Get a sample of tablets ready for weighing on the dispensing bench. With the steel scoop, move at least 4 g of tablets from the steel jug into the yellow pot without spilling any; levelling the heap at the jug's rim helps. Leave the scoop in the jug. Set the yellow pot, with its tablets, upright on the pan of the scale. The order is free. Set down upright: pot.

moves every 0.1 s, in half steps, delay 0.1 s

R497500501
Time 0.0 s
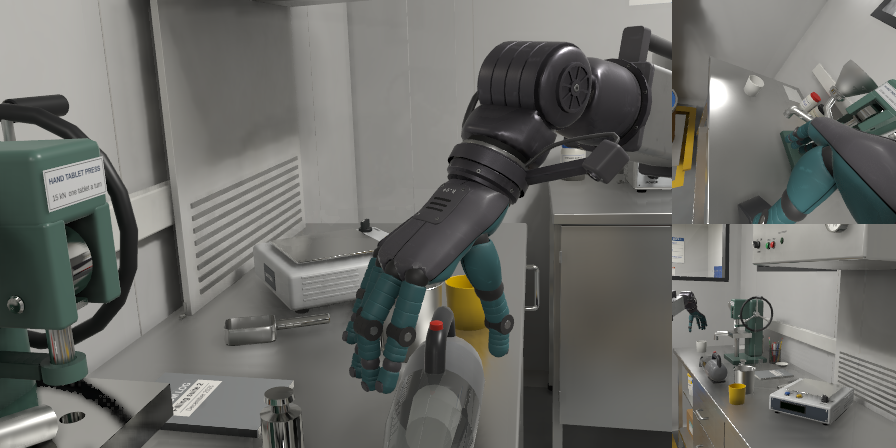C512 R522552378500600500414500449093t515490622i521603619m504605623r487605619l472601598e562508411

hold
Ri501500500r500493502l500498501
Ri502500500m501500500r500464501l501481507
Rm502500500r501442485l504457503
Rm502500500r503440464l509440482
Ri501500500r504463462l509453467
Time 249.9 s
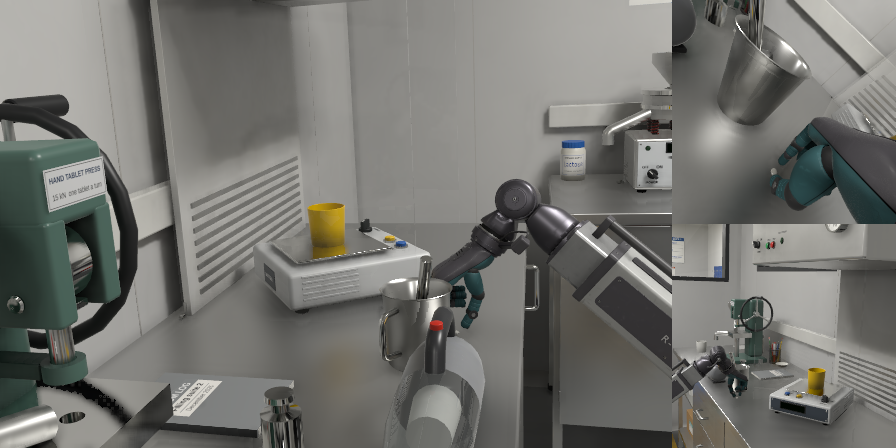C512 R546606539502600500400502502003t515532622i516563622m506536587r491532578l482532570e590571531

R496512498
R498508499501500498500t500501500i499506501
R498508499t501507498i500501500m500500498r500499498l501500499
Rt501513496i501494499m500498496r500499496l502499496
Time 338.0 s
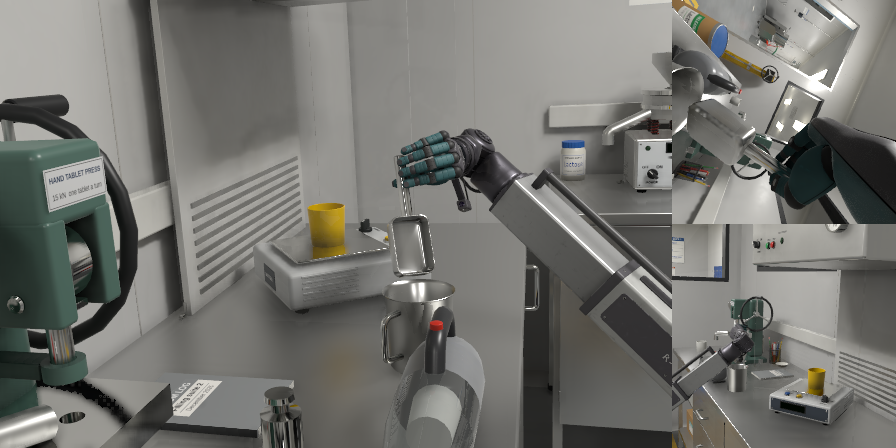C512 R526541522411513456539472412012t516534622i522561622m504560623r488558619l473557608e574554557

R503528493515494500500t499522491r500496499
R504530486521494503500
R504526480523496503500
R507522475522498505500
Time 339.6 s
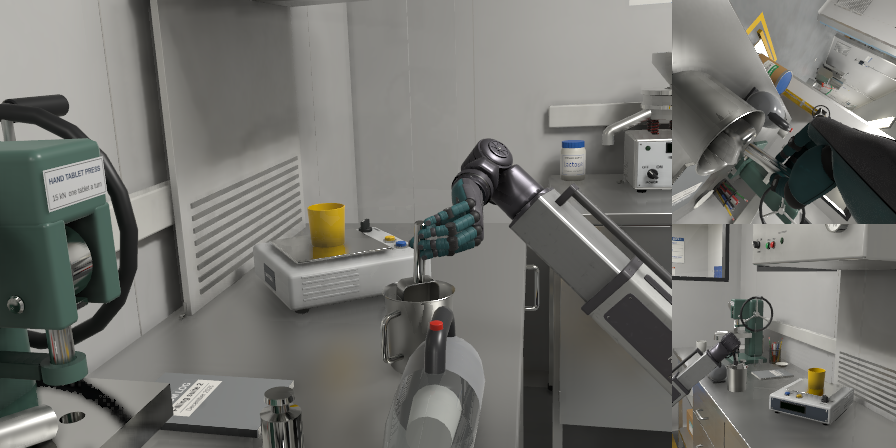C512 R531564506411525462544526414012t516534622i522561622m504560622r488558619l473557608e578558538

R502520486512500503500
R503518488510500502500
R502518490510500502500
R502516490510500502500
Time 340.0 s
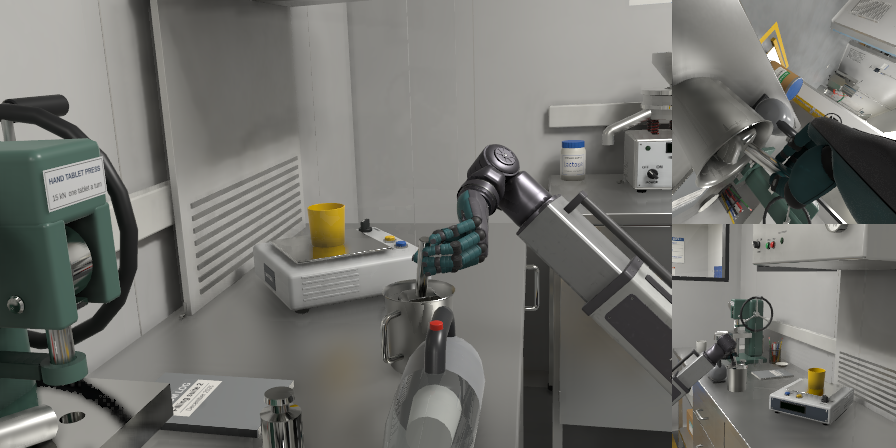C512 R532569504410526464543535417012t516534622i522561622m504560622r488558619l473557608e580560534

R500512491508500501500
R500510491506500501500
R501510494506500501500
R501510494506500501500t498522491m500494498r501497499
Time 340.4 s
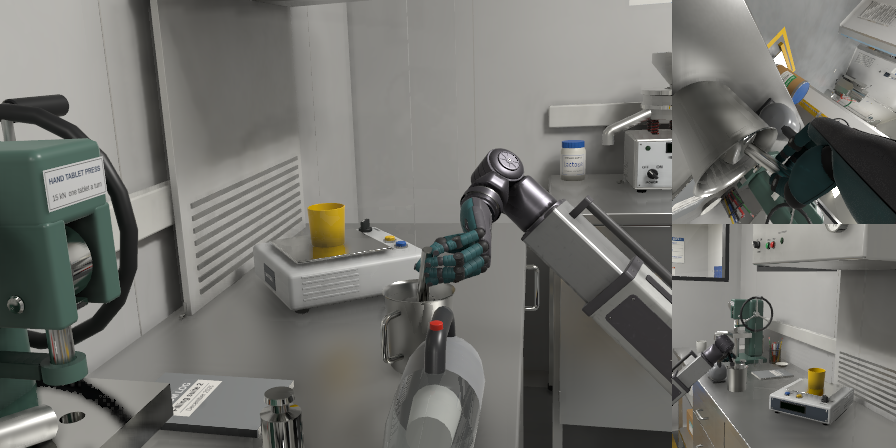C512 R532572502410526466543540419012t516534622i522561622m504560622r488558619l473557608e581561531

R500510496
hold
R499502497502500501500
R498502499
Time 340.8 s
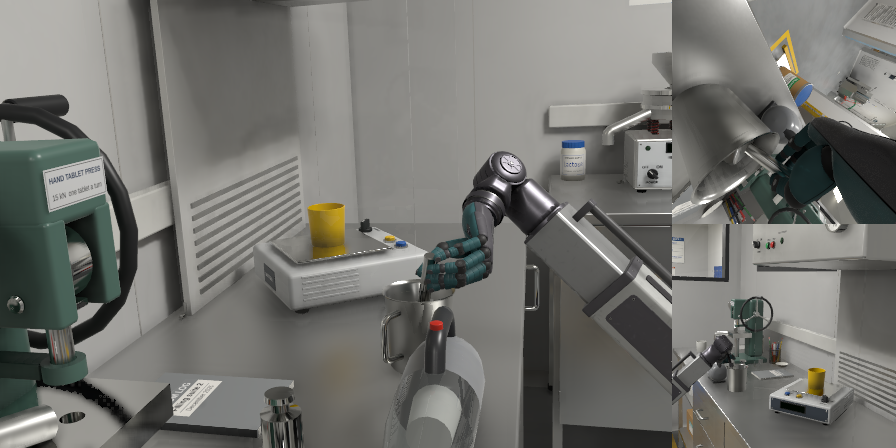C512 R533573501410527466543543420012t516534622i522561622m504560623r488558619l473557608e581562529

hold
hold
hold
hold
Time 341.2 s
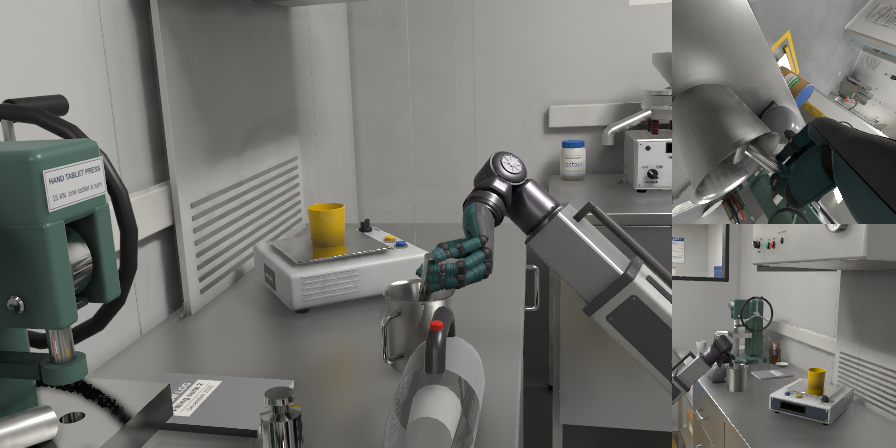C512 R533574501410527466542543420012t516534622i522561622m504560623r488558619l473557608e581562529

hold
hold
hold
hold
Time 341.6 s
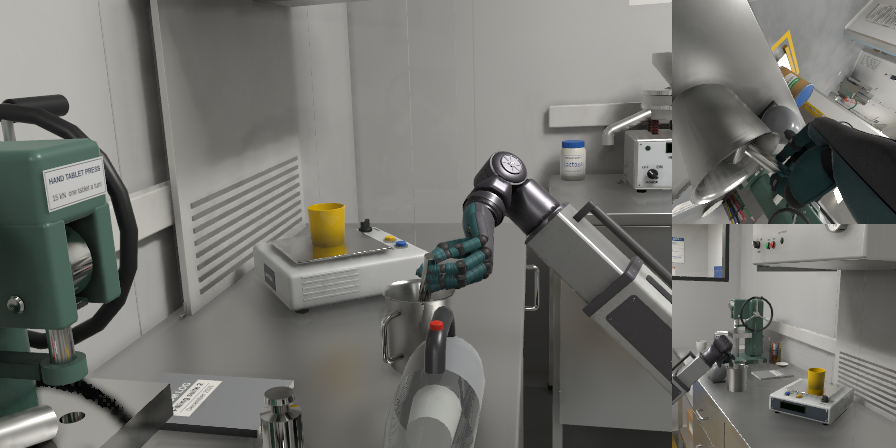C512 R533574501410527466542543420012t516534622i522561622m504560623r488558619l473557608e581562529

hold
hold
hold
hold
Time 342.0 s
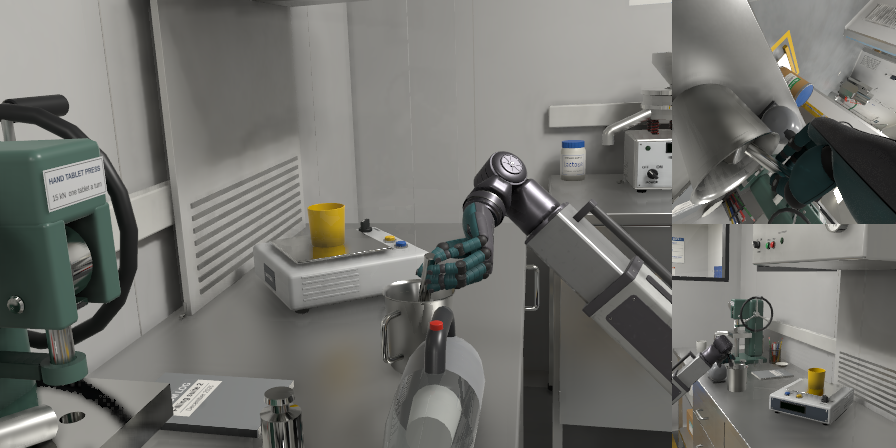C512 R533574501410527466542543420012t516534622i522561622m504560623r488558619l473557608e581562529

hold
hold
hold
hold
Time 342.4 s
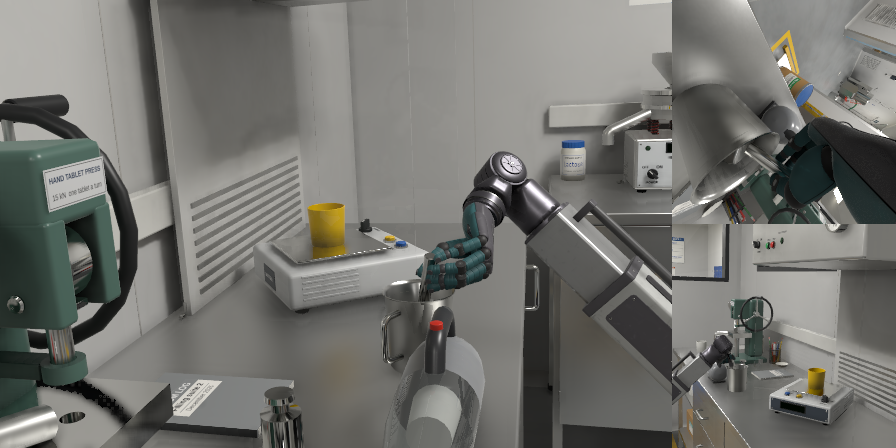C512 R533574501410527466542543420012t516534622i522561622m504560623r488558619l473557608e581562529

hold
hold
hold
hold
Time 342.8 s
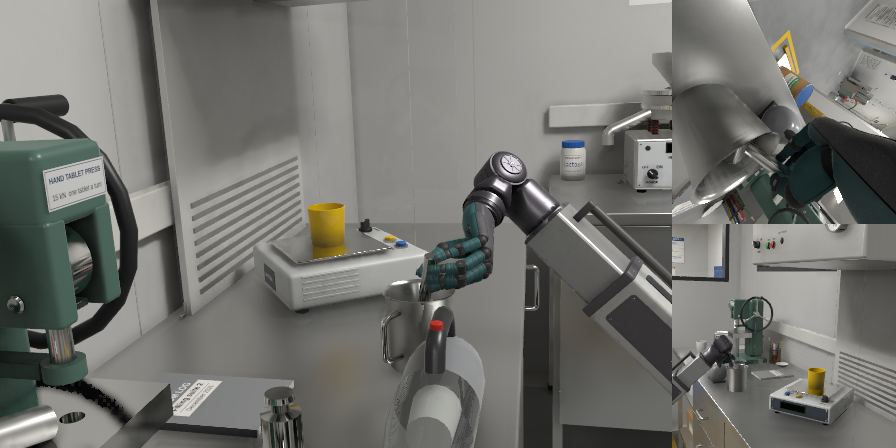C512 R533574501410527466542543420012t516534622i522561622m504560623r488558619l473557608e581562529

hold
hold
hold
hold
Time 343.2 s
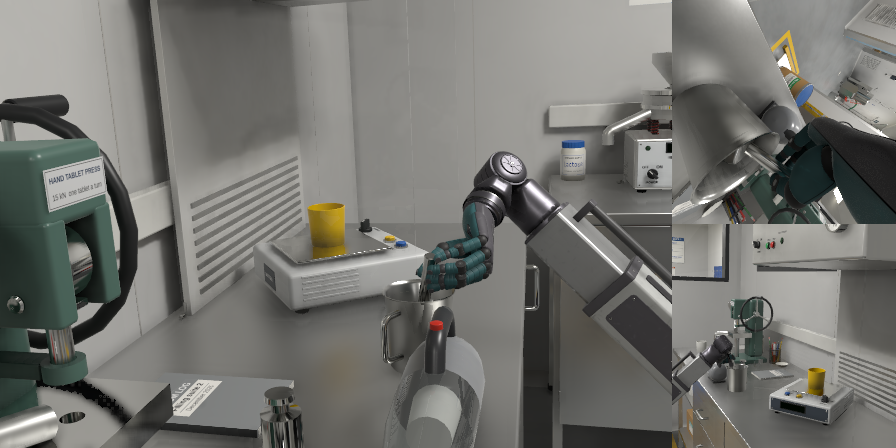C512 R533574501410527466542543420012t516534622i522561622m504560623r488558619l473557608e581562529

hold
hold
hold
hold
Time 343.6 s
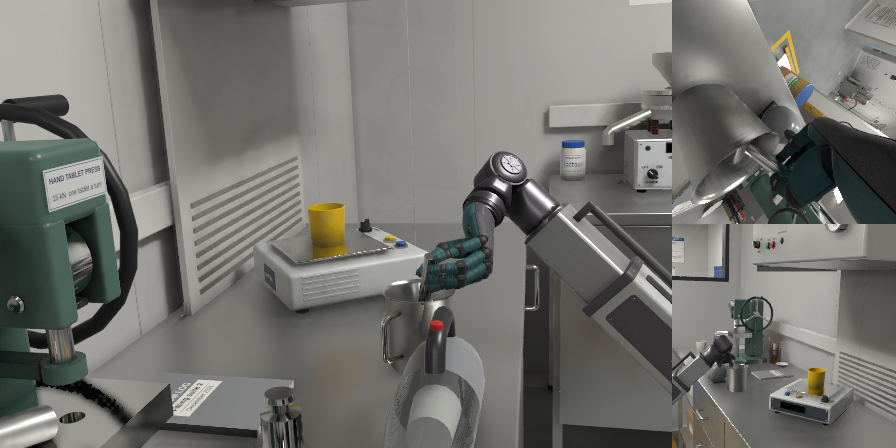C512 R533574501410527466542543420012t516534622i522561622m504560623r488558619l473557608e581562529

hold
hold
hold
hold
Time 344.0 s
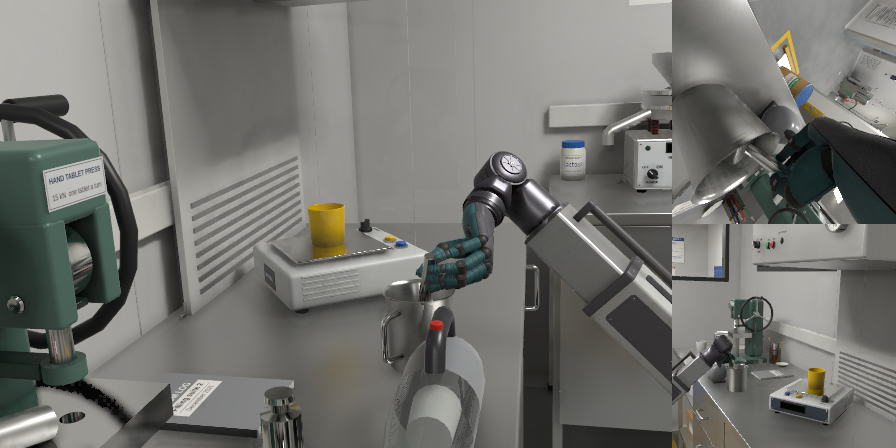C512 R533574501410527466542543420012t516534622i522561622m504560623r488558619l473557608e581562529

hold
hold
hold
hold
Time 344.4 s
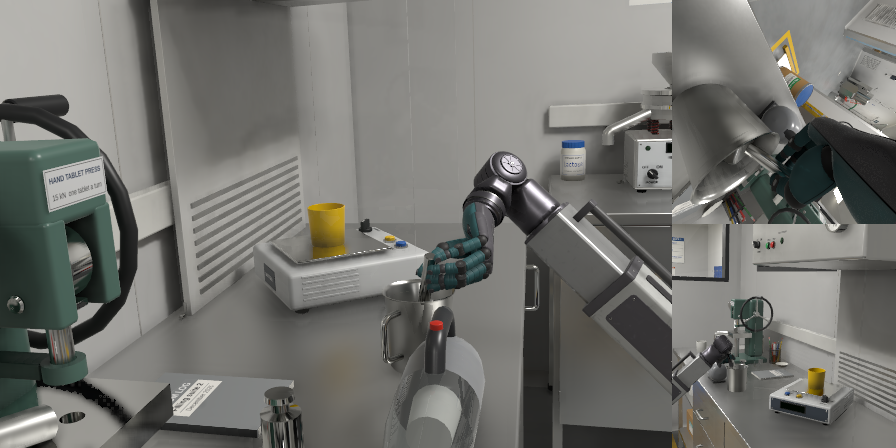C512 R533574501410527466542543420012t516534622i522561622m504560623r488558619l473557608e581562529

hold
hold
hold
hold
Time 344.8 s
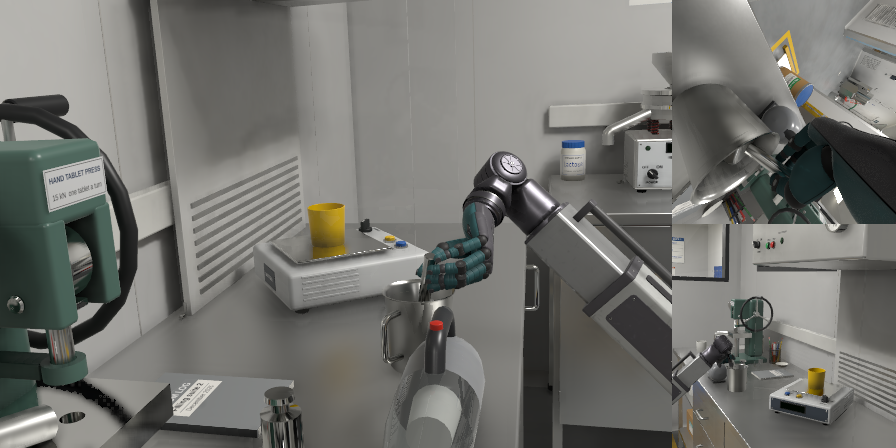C512 R533574501410527466542543420012t516534622i522561622m504560623r488558619l473557608e581562529

hold
hold
hold
hold
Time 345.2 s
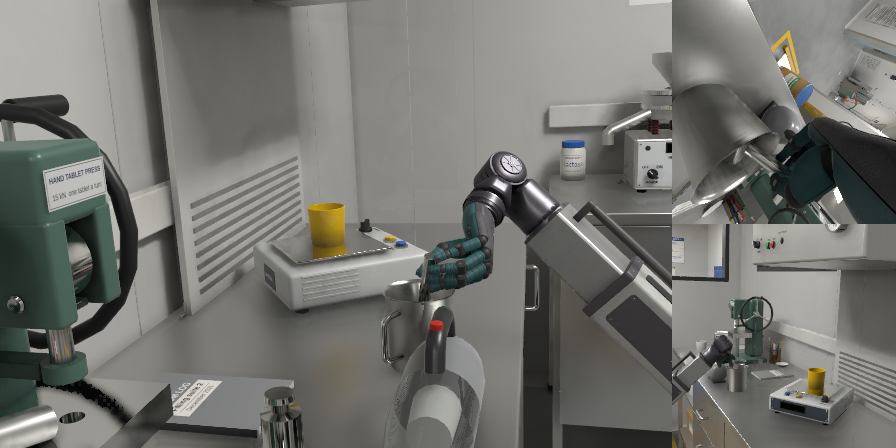C512 R533574501410527466542543420012t516534622i522561622m504560623r488558619l473557608e581562529

hold
hold
hold
hold
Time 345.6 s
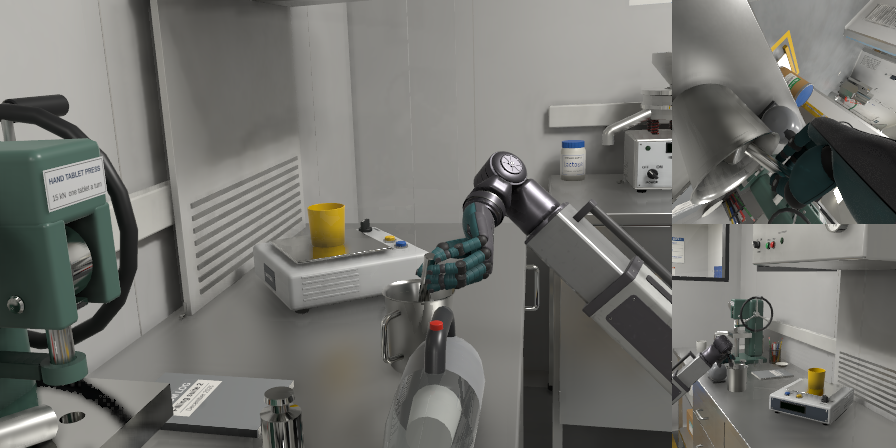C512 R533574501410527466542543420012t516534622i522561622m504560623r488558619l473557608e581562529

hold
hold
hold
hold
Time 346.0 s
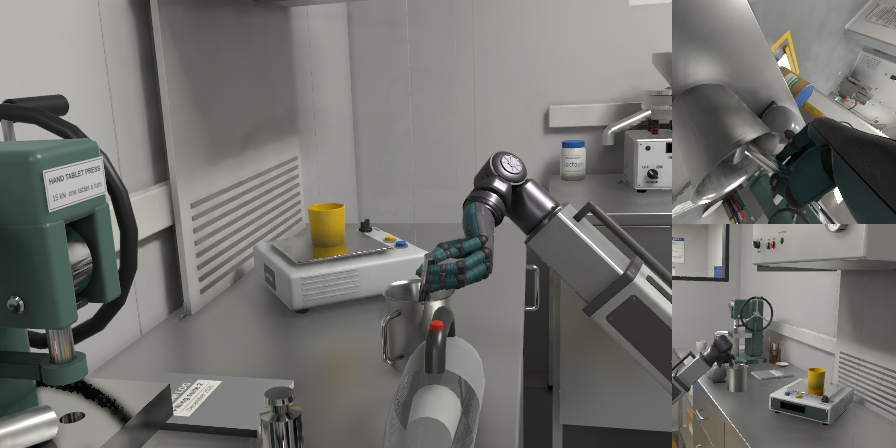C512 R533574501410527466542543420012t516534622i522561622m504560623r488558619l473557608e581562529

hold
hold
hold
hold
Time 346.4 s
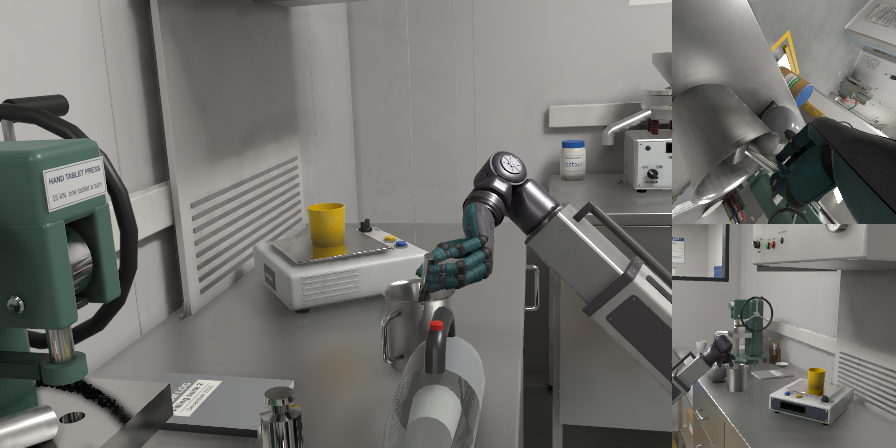C512 R533574501410527466542543420012t516534622i522561622m504560623r488558619l473557608e581562529

hold
hold
hold
hold
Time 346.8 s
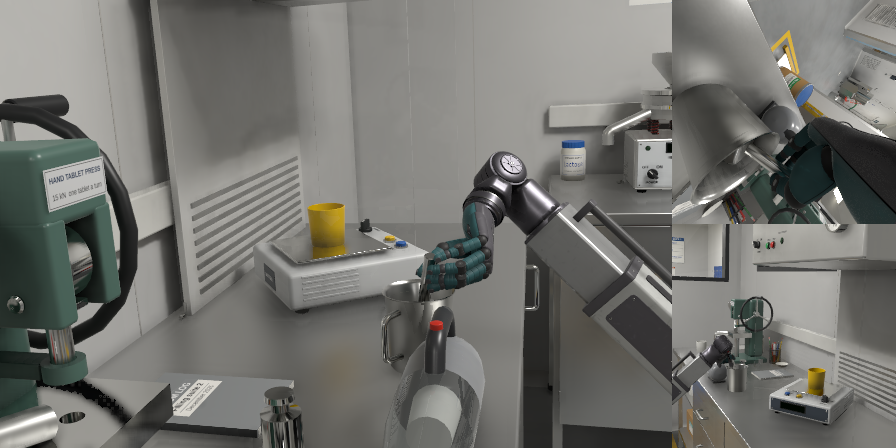C512 R533574501410527466542543420012t516534622i522561622m504560623r488558619l473557608e581562529

hold
hold
hold
hold
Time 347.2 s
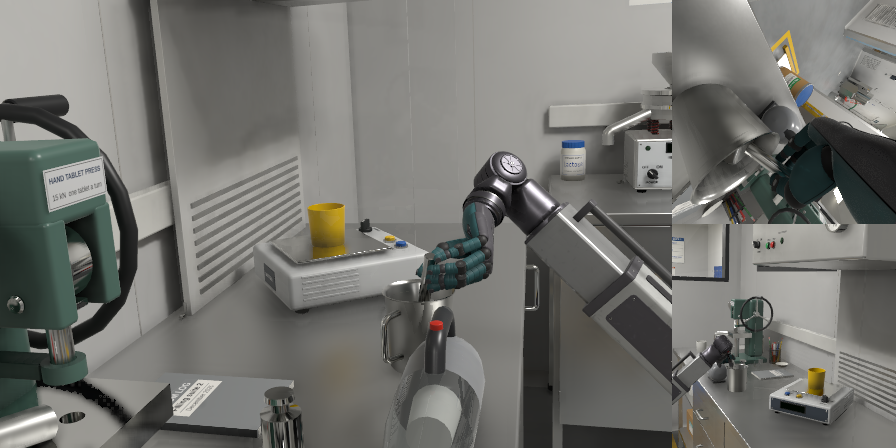C512 R533574501410527466542543420012t516534622i522561622m504560623r488558619l473557608e581562529

hold
hold
R499504497t500516494i499489497m501495498r500498499
R500504496t500506498i500496499m500498499r500499500
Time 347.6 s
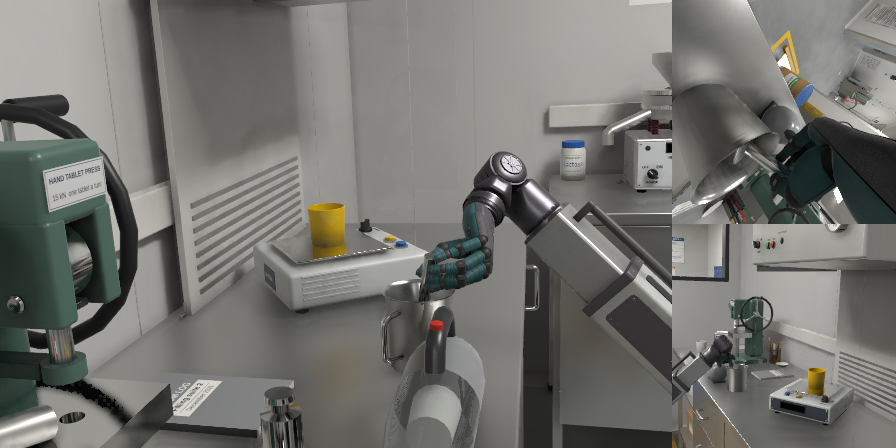C512 R533574501410527466542543420012t516534622i522561622m504560623r488558619l473557608e581562529

R499504493t500499500i500501500m500501500r500501500
R499502493t500501500r501500500
R501500494t500501500r500500499l500501500
R501498494
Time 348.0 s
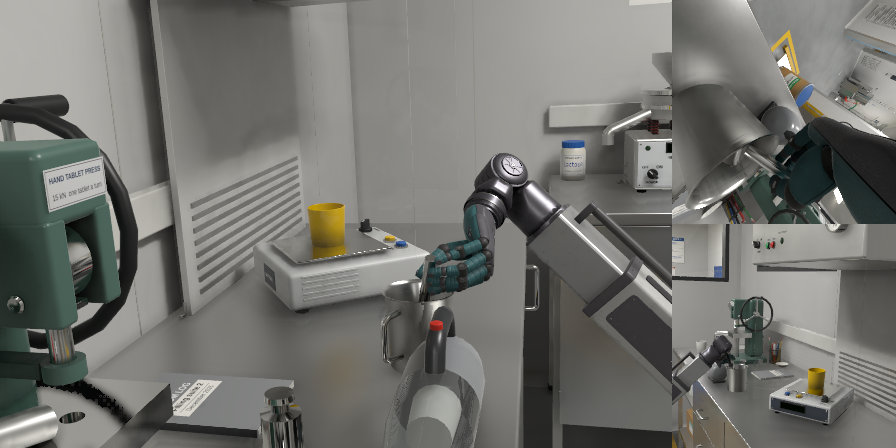C512 R533574500410527466542543421015t515532622i522563623m504561623r488559620l473557608e582563528

R501498494t500499499i500502500m500502500r500502500l500503500
R499498493l500502500
R501498494t500495499i500505500m500505500r500505500l500505500
R502498496t500498500i500503500m500503500r500505500l500507500
